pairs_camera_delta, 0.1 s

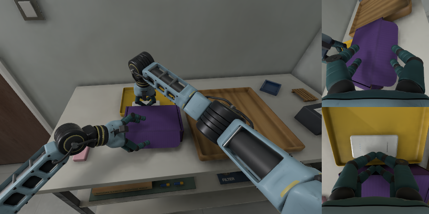R -68 -23 691, -2 53 85, 100 -4 4, 0, tips 19 -5 130, 19 8 130, -19 7 131, -19 -6 130. L -69 87 538, 73 3 68, 19 95 -24, 69, tips 19 42 131, 19 -43 131, -19 -43 131, -19 45 131. Base. Head -16 42. Camera 520, 0 -74 -68

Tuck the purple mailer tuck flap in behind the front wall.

R: position x=+0 y=+0 z=+0 grip=+1 thumb thumb_x=+0 thumb_y=+2 thumb_z=-1 index index_x=+0 index_y=-4 index_z=-1 middle middle_x=+0 middle_y=-3 middle_z=-1 ring ring_x=+0 ring_y=+2 ring_z=-1 | L: position x=+0 y=-4 z=+5 rotation rx=+4.2 ry=-1.0 rz=+0.4 grip=+1 thumb thumb_x=+0 thumb_y=+0 thumb_z=+0 index index_x=+0 index_y=+0 index_z=+0 middle middle_x=+0 middle_y=+0 middle_z=-1 ring ring_x=+0 ring_y=-2 ring_z=+1 | base forward=+0 left=+0 turn_left=+0.0 | head pan=+0.1 tilt=+0.0
